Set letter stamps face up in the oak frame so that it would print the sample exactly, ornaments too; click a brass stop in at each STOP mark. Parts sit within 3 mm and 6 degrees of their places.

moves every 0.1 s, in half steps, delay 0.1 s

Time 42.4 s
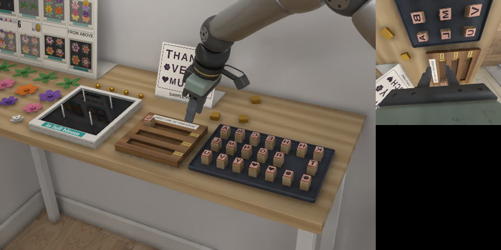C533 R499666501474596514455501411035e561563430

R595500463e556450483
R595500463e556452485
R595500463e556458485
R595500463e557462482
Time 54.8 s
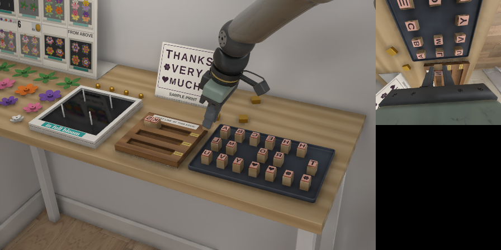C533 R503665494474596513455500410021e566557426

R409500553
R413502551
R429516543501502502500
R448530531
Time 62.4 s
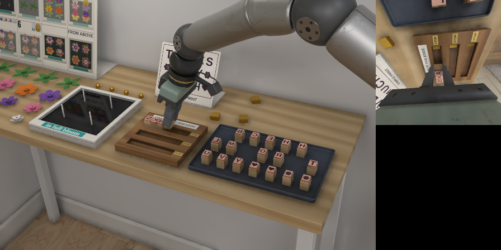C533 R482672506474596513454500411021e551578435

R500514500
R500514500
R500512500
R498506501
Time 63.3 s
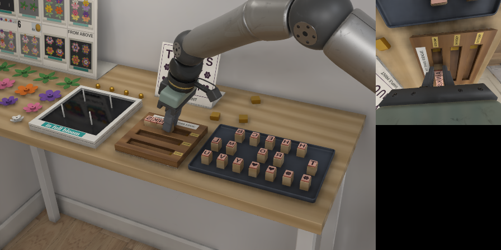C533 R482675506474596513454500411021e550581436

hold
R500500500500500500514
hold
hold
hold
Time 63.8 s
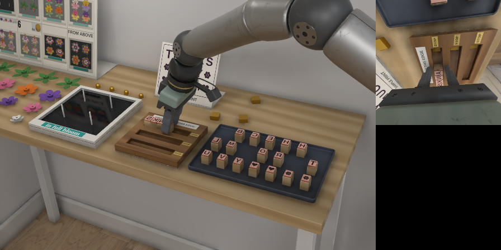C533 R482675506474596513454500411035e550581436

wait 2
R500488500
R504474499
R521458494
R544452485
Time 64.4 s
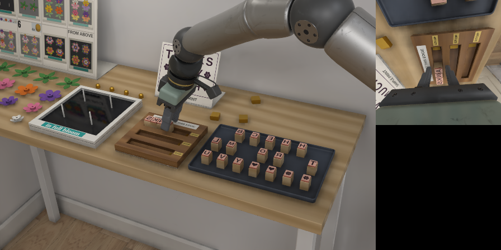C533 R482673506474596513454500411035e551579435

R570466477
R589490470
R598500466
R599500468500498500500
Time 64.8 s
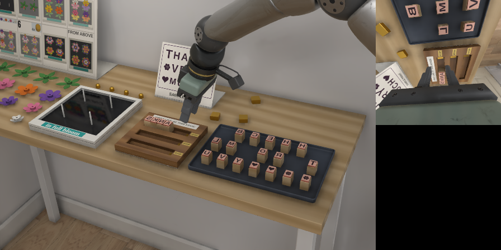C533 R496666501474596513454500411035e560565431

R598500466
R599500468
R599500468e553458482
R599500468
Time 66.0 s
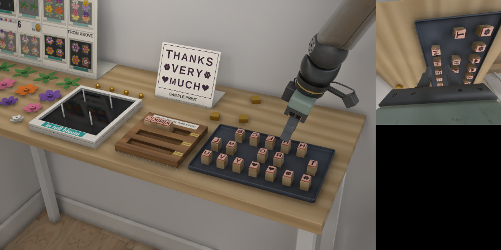C533 R550669483474596513456500410035e591543425

hold
hold
R500508500
R501516502
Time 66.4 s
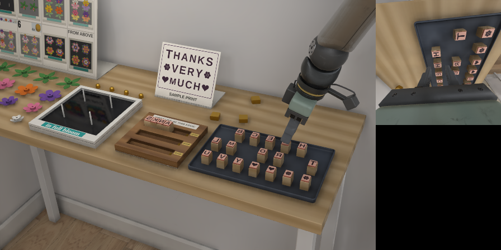C533 R551670483474596513456500410035e591543425

R501526502
R501530502
R500524500
R500514500
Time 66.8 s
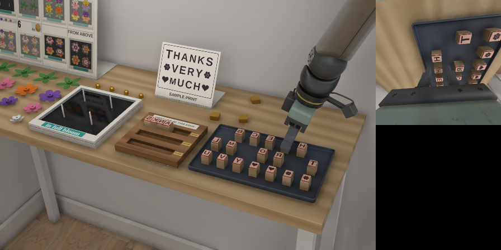C533 R551675484474596513456500410035e590545429

hold
hold
hold
R500500500500500500465
hold
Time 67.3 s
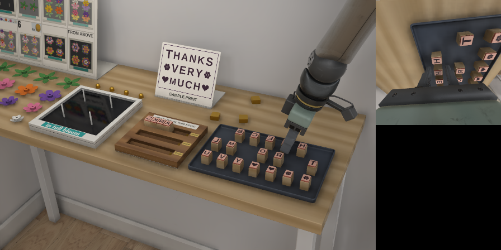C533 R551677483474596513456500410035e590546431

hold
hold
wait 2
R500488500
R498472501
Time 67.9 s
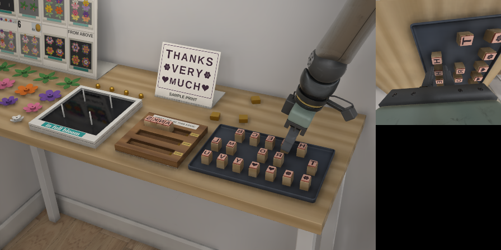C533 R551677483474596513456500410021e590546431

R489452504
R473440508
R443458518
R414484527
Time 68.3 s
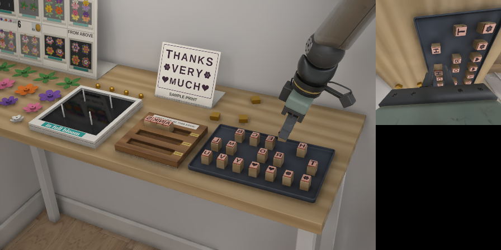C533 R548667484474596513456500410021e590543424

R401498532
R401498532500502500500
R399500533e435540510
R399502533e435544510
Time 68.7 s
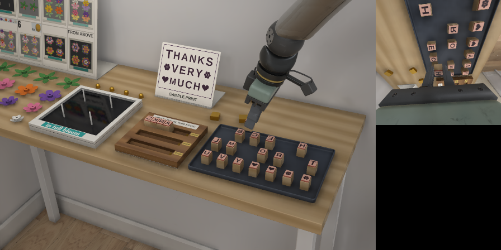C533 R527665491474596513455500410021e578549426

R400500530
R401500532501502502500
R401500532
R405502531
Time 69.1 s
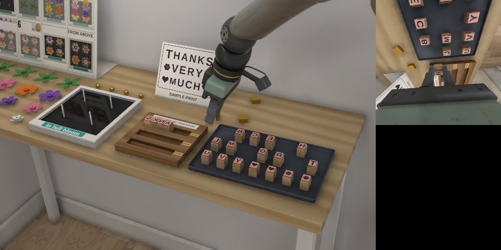C533 R505665498475596513455500411021e564560429

R421516524
R443528518
R469528510
R490522502
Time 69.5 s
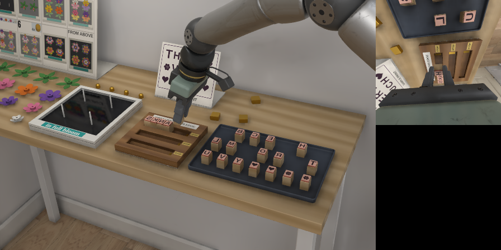C533 R487668503475596513454500411021e554572433

R500512500
hold
R501502502
hold
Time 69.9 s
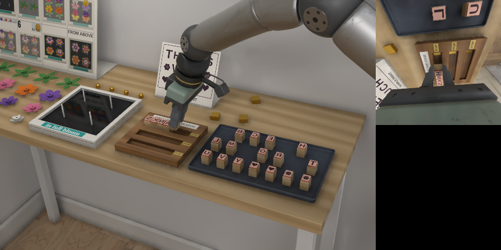C533 R486671504474596513454500411021e553574434

hold
hold
R502504499
R502510499
R500514500
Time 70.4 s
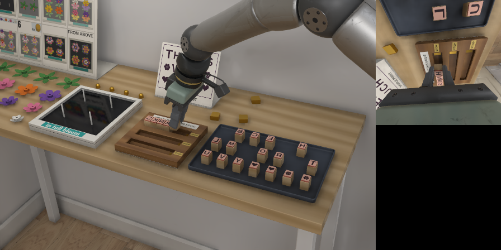C533 R486672504474596513455500411021e553575434

R498514501
R498510501
R498506501
R498504501
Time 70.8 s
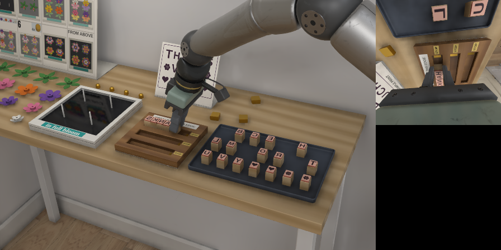C533 R486675504474596513455500411021e552576435

R498504501
hold
hold
hold
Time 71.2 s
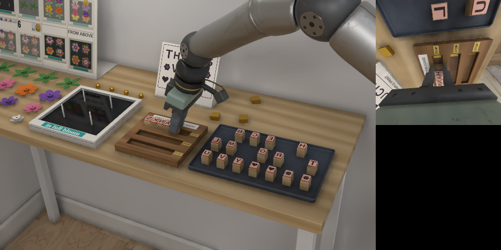C533 R486676504474596513455500411021e552577435

R500500500500500500514
hold
hold
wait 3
R500488500
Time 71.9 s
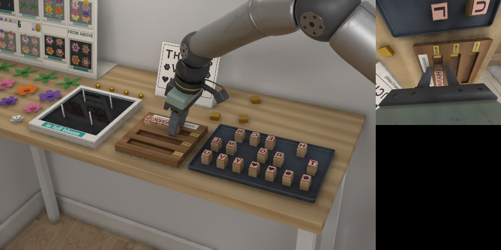C533 R486675504474596513455500411035e552577435

R504472499
R522458489
R543452477
R565466464
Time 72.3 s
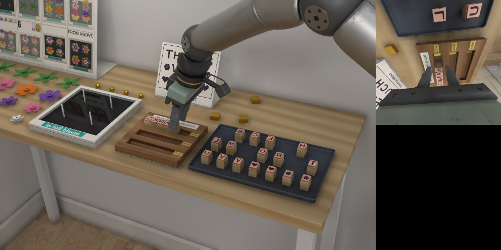C533 R487671503474596513455500411035e554572433

R584488452e546432465
R592500449
R593500447
R594500449
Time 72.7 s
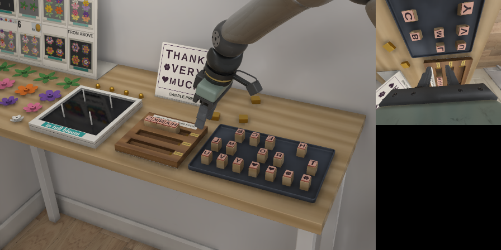C533 R502666495474596513454500411035e565558426

R594500449500498500500
R592502449
R592500449
R592500449
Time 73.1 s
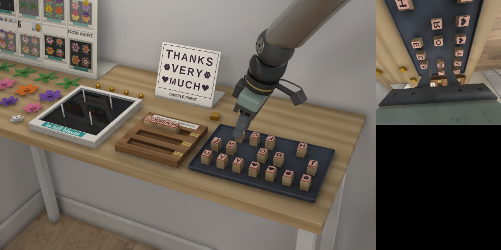C533 R526666482473595514455500411035e579546421

R594500449
R594500449499498498500
R590502450
R578508457
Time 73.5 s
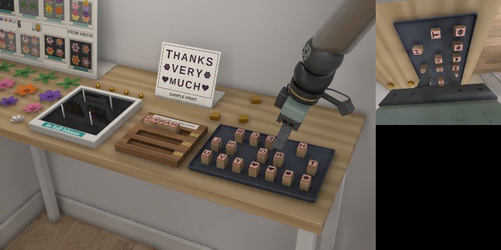C533 R547666471473595514456500410035e593539416

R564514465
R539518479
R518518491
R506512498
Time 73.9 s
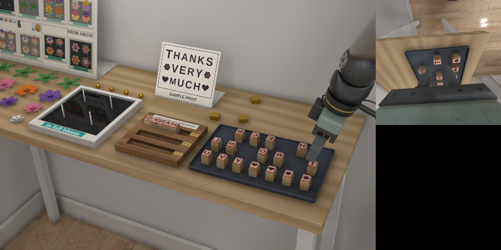C533 R560668463473595513456500410035e601536413

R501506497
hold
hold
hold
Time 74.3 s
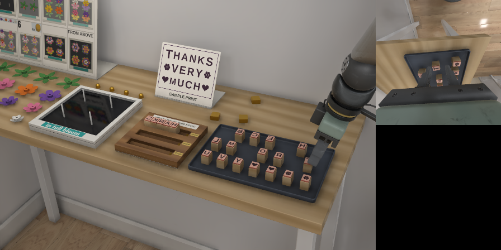C533 R562670462474596513456500410035e601536415

R501508502
R501516502
R501524502e490510523
R500528500
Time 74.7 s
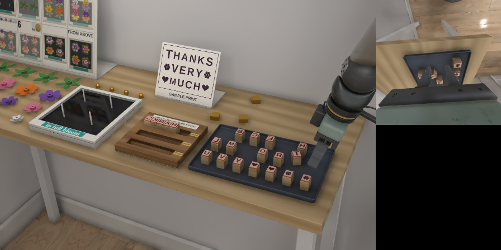C533 R562671463474596513456500410035e601537417

R500524500
R501514502
hold
hold
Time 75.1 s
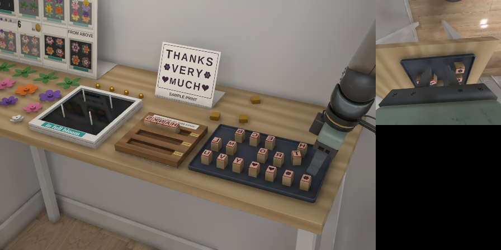C533 R562677463474596513456500410035e600539422

R500500500
R500500500500500500465
hold
hold
hold
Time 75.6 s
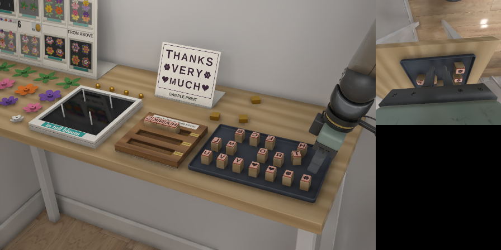C533 R562677463474596513456500410002e600539422

hold
hold
R500490500500500500529
R500478500
R495462504499496498500
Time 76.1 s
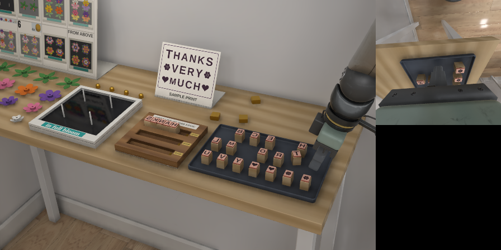C533 R562676463474596513456500410012e600539421

R490454508498490494500
R485470512498480488500
R483494517495474482500
R480504521495472481500
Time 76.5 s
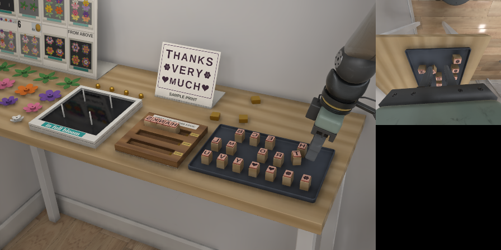C533 R560668464477597510464501407029e598537413

R480502521497472482500
R480502521497472482500
R480502521495472482500
R481502518496476484500
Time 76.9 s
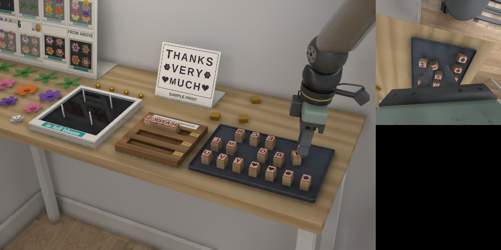C533 R555668469490599503485502401029e589540417

R486504514498482488500
R490506508499488492500
R495508504499494496500
R499508503
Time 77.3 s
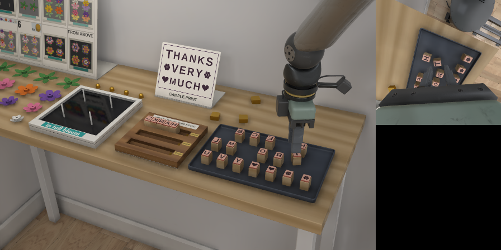C533 R552669472499600500499500400029e583544419

R499504503500498500500
hold
hold
hold
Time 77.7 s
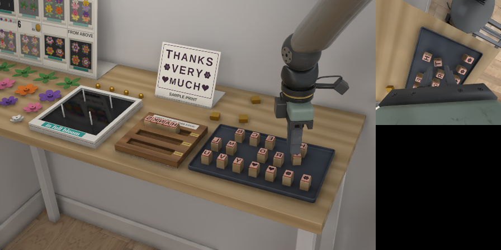C533 R552670472500600500502500400029e582544420

R500508500
R500516500
R500526500
R502530499
